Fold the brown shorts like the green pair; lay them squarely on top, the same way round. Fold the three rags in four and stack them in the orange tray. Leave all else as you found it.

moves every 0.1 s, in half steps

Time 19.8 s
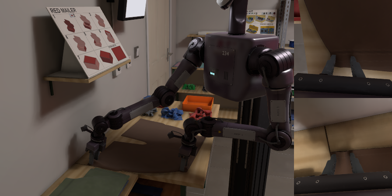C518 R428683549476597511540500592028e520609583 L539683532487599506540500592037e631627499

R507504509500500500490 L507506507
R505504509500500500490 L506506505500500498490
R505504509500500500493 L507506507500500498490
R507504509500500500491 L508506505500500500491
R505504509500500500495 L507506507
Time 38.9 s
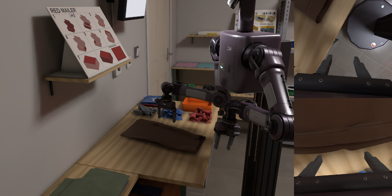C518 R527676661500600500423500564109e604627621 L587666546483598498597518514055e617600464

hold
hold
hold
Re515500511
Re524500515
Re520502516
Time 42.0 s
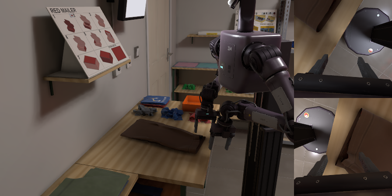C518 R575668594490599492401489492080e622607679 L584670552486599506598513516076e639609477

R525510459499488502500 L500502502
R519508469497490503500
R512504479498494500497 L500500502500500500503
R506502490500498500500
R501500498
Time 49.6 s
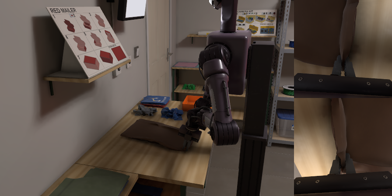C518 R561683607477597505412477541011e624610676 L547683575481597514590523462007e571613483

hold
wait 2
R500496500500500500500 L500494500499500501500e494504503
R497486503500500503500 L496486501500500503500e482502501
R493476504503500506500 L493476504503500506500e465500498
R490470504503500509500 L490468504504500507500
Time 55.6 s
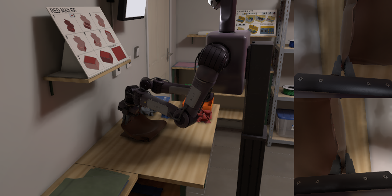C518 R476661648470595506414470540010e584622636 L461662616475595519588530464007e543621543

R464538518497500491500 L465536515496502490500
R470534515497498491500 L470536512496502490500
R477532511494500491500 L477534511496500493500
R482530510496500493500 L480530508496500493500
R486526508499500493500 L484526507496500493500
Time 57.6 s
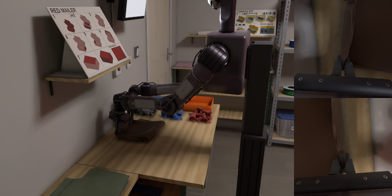C518 R466676652481598501411482541010e566612638 L451676620487598514591518461007e528610555

R489498506500500503524 L503500497500500500527
R491498506
hold
hold
hold
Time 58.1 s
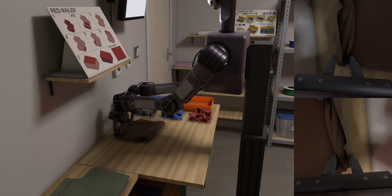C518 R463676653480598501411481541034e564611638 L451676620487598514591518461034e528610555

hold
hold
R497498500503500503500 L499498501501500501500
R491496503503500506507 L493496504503500506506
R486492506504500510500 L487492504504500510500
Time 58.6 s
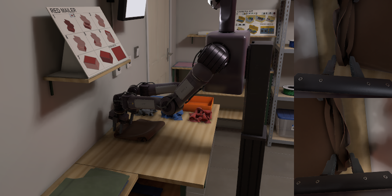C518 R462676654478597502411479541034e564611639 L450676621485598514590520462034e528610555

R483490508507500513511 L483490506504498513511
R483484508507500516500 L484486507507498516500
R483478508507502516504 L484482507508500517500
R487470507508502517500e509508497 L486474506508500517500
R490464504507502518500 L489466506508498517503
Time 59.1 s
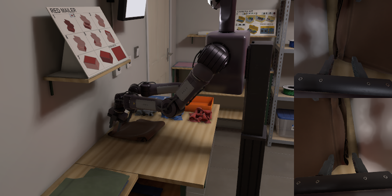C518 R457671656464593509416464540046e567613639 L445672623471593520587535464045e529612552

R500462500504500513500 L497462500506498514500
R510460499503500506503 L504460496503500509500
R518462496 L511460492501500504500
R524468493 L517462489
R524474493 L518470487
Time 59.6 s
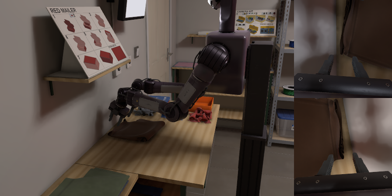C518 R459662656459590511418458540049e573617639 L446662622464590523584542466048e533616547

R520482495 L514480489500500500503
R511490497 L509490494
L503496497
R501498499
hold
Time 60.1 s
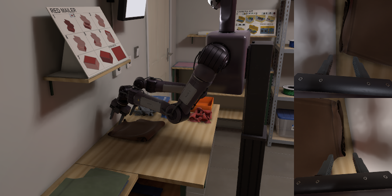C518 R462659655459591511418458539049e575618639 L448659620464590523584542466051e534617546

hold
hold
hold
R516500499500500500503 L514500497499500499500
R531504497500500497505 L528504492497500497503
R552506496499500493500 L545506486496500496500
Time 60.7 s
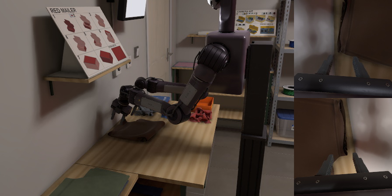C518 R465659655460591511418459539049e578619639 L451659620465591522584541466051e535618545

R568508495499500490508 L558508482494500491507
R579510495499500487500 L568508481493500490500
R588512495499500487504 L577510478493500490509
R592512494499500487500 L578512477492500489500
R593512492497500486503 L578514477492500489504
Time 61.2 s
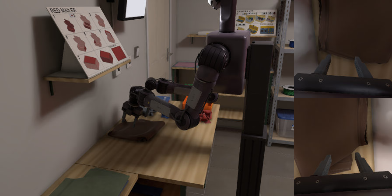C518 R487662653470595510414469540061e593625637 L470662614473595516588531463060e545623539

R592512494497500486500 L578512477490502490500
R589512494497500486503 L578512477490502490500
R581512494499498487500 L571510478493500490500
R571510495497498489500 L560510481493500490504
R555508496499500490500 L545508486494500491500
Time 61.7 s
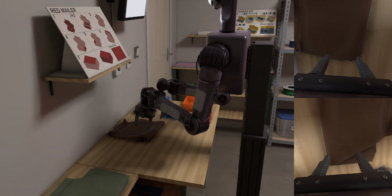C518 R510665652481598507410480540067e609627633 L490665608482598509590520460068e554626533

R537504497 L533504490496500496500
R518502499500500497500 L517502494
hold
hold
hold
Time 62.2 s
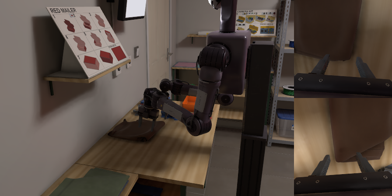C518 R515666651484598507410483540067e612627633 L494666607484598507590517460068e556626532

R500508500 L501508499
R500518500 L500518500501500499497
R499526501499500499500 L497528500500500497500
R496532501499500499497 L497532500
R494534500 L497532500
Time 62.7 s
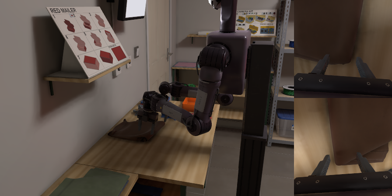C518 R514672652485599506410484540067e612627633 L493672608485599507590516460068e556626532

R497530500501500499500 L497530500499500499500
R500524500 L500524500
R501520499 L500518500
R501516499 L501518499
R501516499 L501516499
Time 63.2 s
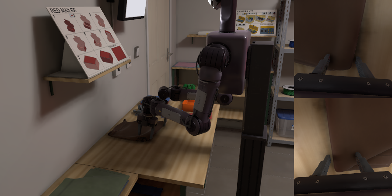C518 R514679652486599507410484540064e611627634 L492679608486599506590515460065e555626532

R501514499 L501514499
R501512499 L501512499
R501508499 L501510499
R501506499 L501506499
hold
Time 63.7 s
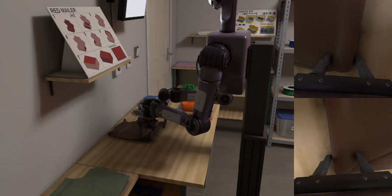C518 R514682652485599507410484540064e611627634 L493682608486599506590515460065e555626532

hold
hold
R501504499500500500495 L500504500501500501493
R500504500500500500490 L499504501501500501488
R497504500500500503500 L496504501501500504500
R494502503501500504491 L494504503501500504483
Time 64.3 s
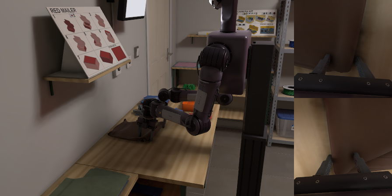C518 R514682652485599507410484540054e611627634 L493682608485599506590516460066e554626532

R493502501501500504500 L491504503501500504500
R493502501501500504494 L490504504503500506477
R491502503503500506500 L493502501503500506500
R494502503503500506494 L494502500503500506493
R494502503503500506500 L496502501503500506500
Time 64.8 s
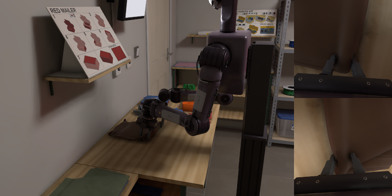C518 R512682653481598508410480539038e612627635 L490682609481598508589520460038e553626531

R494502503503500506494 L497502500503500506494
R493502504503500506500 L494502500503500506500
R496502504504502507493 L496504499503500506494
R494502503504502510500e510500501 L494502500503500506500
R496500501503500509495 L497504500501500507493
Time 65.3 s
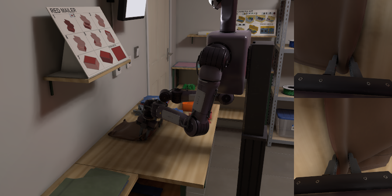C518 R511682653476596511412474539027e614627636 L489682610476596511588527461028e552626528

R494502503503500509500 L496504499501498507500
R494500503503500506490 L494504500503500506490
R494500503503500503490
L497506497
hold
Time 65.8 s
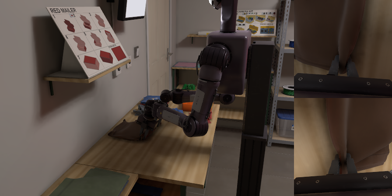C518 R509682654472595513413469538015e615627637 L488681610472595513587531461017e551626526

R500502503500500500493 L499506496499498499492
R500502503500500500492 L501506496499498499492
R500502500500500500492 L501508496499500499493
L501508496499500499493
L501508496497500500493
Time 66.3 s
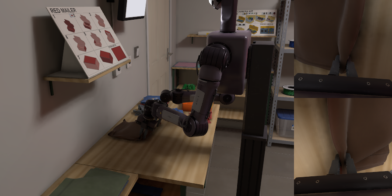C518 R509682654471595512413469538014e615627637 L488681610472595513587531462014e551626526

R501502501500500500494
R501504501500500500495 L501508496499500499500
R501506501500502497495
R501506501500502497495
R501506501500500500495
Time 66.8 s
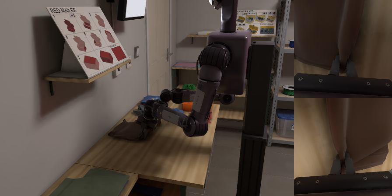C518 R509681654471595513413469539009e614627637 L488681610471595513587532461014e550626526

R501508501500500500495
R504508501
hold
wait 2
R500500503501500499500 L497498497499500501500
R496490504503500503500 L493488499501500504500
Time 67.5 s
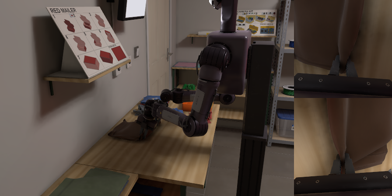C518 R509681654470595513413468538008e615627637 L488681610471595513586532461014e550626526

R490476507504502507500 L487474501504500507500
R486460506504502510500 L486460503504498510500
R483448508506500514500 L483448506506498514500
R480442508507500516500 L480444508507500516500
R480442508507500516500 L480442508507500516500
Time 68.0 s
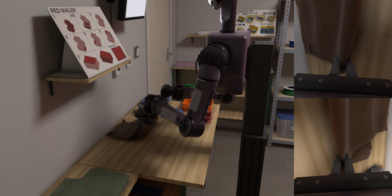C518 R505671656462591516417459537008e616627641 L483671612462591517583541463013e546624522

R479442510508500514500 L480442508506500514500
R480442508507500513500 L480442508506500514500
R480442508506500514500 L479440507506500514500
R480440508506500514500 L480440508506500514500
R482440507507500513500 L482442507507500513500
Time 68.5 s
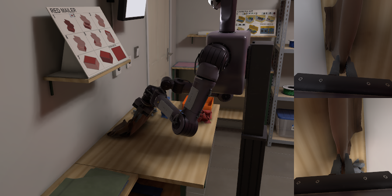C518 R498654659450583522424445534007e615626647 L477654615450584522576555466013e538621519

R484448507506500511500 L484448507506500511500
R487458507504500510500 L487458504504500510500
R494476503 L493474501
R500490500501500504500 L499490499501500504500
R501498499
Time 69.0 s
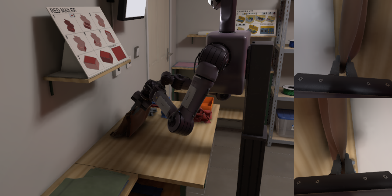C518 R495645660444579525428439532007e613625650 L474645616444579525572561468013e534619518

L501498499
hold
hold
hold
R501490499e496494496 L501492499e507498507
R501478499e496482496 L501480499e507486507
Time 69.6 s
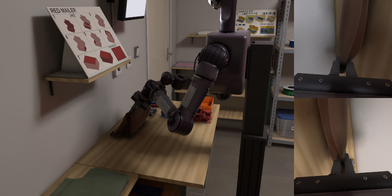C518 R495645660444579525428438532007e613624650 L473645616444579525572562468013e534619519

R504466499e496468499 L503466497e503468503
R504454499e496460501 L503452497e499460501
R501446499e493460501 L501444499e499460504
R501450499e492462500 L501450499e500462506
R501458499e496462499 L501458499e501462504
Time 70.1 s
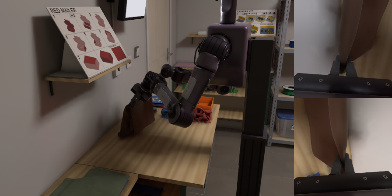C518 R495633660443579525428438532007e613614650 L474633616444579525572562468013e534609519

R501460499e497460500 L501462499e499460501
R503460500e497460500 L501460499e499458501
R503460500e497460500 L501460499e501460501
R501458499e496460501 L503458497e501460501
R503458497e494460500 L503458497e501460501
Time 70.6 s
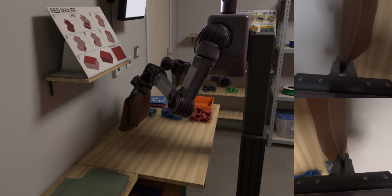C518 R495621660444579525428438532007e613603650 L474621616444579525572562468013e534598519

R504460499e496460499 L501460499e499460501
R503462500e497460500 L501460499e499460501
R501466499e497460500 L501466499e501460501
R501478499e499468499 L501478499e503470500
Le500486500
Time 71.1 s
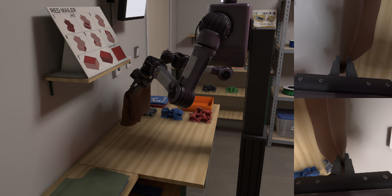C518 R495612660444579525428438532007e613592650 L474612616444579525572562468013e534587519

hold
hold
hold
hold
hold
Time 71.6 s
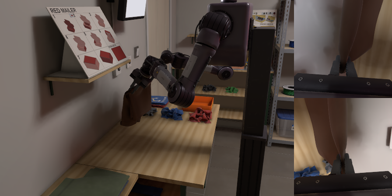C518 R495613660444579525428438532007e613592650 L473613616444579525572562468013e534587519

hold
hold
hold
hold
hold
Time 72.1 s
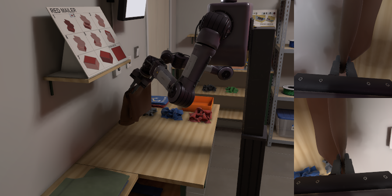C518 R495612660444579525428438532007e613592650 L473612616444579525572562468013e534587519

hold
hold
hold
hold
hold
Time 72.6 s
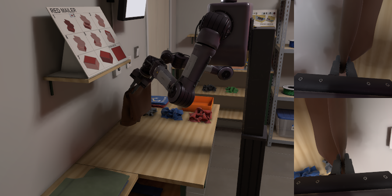C518 R495612660444579525428438532007e613592650 L473612616444579525572562468013e534587519

hold
hold
hold
hold
hold
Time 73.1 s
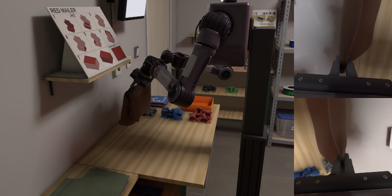C518 R495612660444579525428438532007e613592650 L473612616444579525572562468013e534587519

hold
hold
hold
hold
B496505501
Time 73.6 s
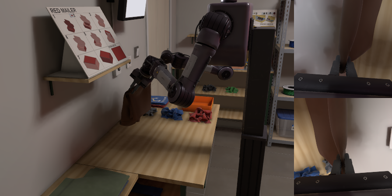C518 R495612660444579525428438532007e613592650 L473612616444579525572562468013e534587519

B489514504
L504496493 B481524507
R506492486503500500500 B474533510
B469541513
B465546514
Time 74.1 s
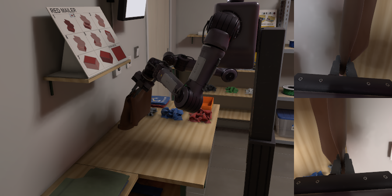C518 R497612639443579523427438530007e616592633 L477612595443579523573562470013e541587498

B462548515
R500500503 B462547515
B464545514
B468541512
B473535510
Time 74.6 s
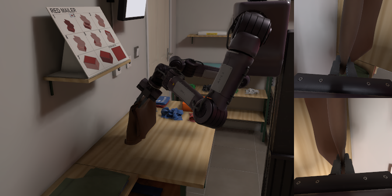C518 R502612604442579521426438526007e622592602 L485612559442579520574562474013e554587464

B480526508
B488516506
B495507502
B500506500
B502512500
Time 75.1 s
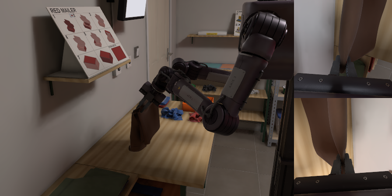C518 R504613590442579519425439525007e623592591 L488612544441579519575562475013e558587454

B503523500
B504533500
B505541500
B505548500
B506553500
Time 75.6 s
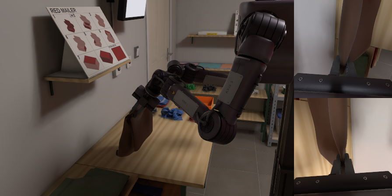C518 R498612574441579519425438524007e615592575 L481612528441579519575562476013e551587435

B507557500
B508559500
B508560500
B507559500
B506558500
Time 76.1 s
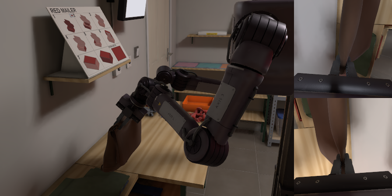C518 R483613542442579519425439525007e602592544 L466613496441579519575561475013e537587405

B506554500
B506549500
B505542500
B504535500
B504526500
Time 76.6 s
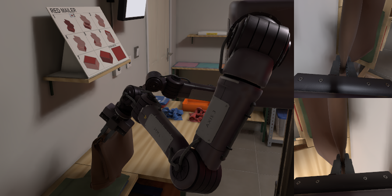C518 R472612517442579519425439524007e592592520 L456613471442579519575561476013e526587381

B503517500
B501507500
hold
hold
hold
